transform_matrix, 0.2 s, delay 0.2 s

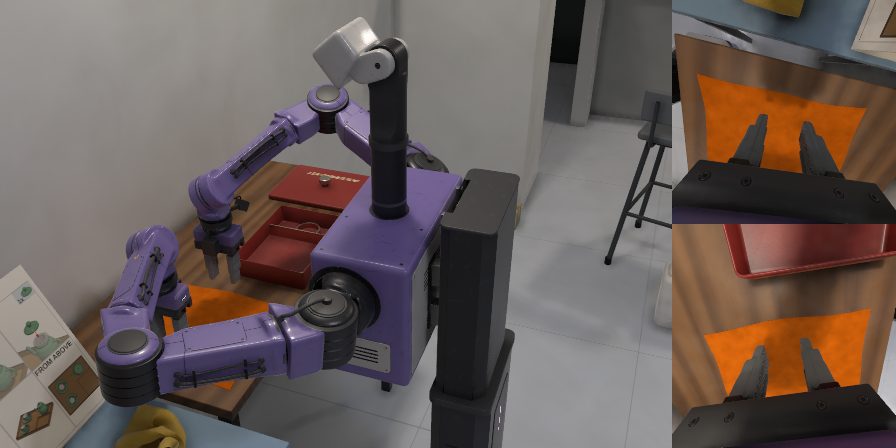R 461 -72 852, 0 0 -100, -100 -3 0, 42. L 455 148 852, 0 0 -100, 100 3 0, 42. Base. Camera -323 1054 1803, 35 -77 -53, -92 -38 -5
right matrix: 0.029 -1.000 -0.002 0.461 -1.000 -0.029 -0.001 -0.072 0.001 0.002 -1.000 0.852; gripper: 0.042
left matrix: -0.028 1.000 0.002 0.455 1.000 0.028 -0.004 0.148 -0.004 0.002 -1.000 0.852; gripper: 0.042
base: 0.000 0.000 0.000

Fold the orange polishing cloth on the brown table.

right matrix: 0.012 -1.000 -0.002 0.459 -1.000 -0.012 -0.001 -0.072 0.001 0.002 -1.000 0.809; gripper: 0.045
left matrix: -0.011 1.000 0.001 0.457 1.000 0.011 -0.004 0.148 -0.004 0.001 -1.000 0.809; gripper: 0.045
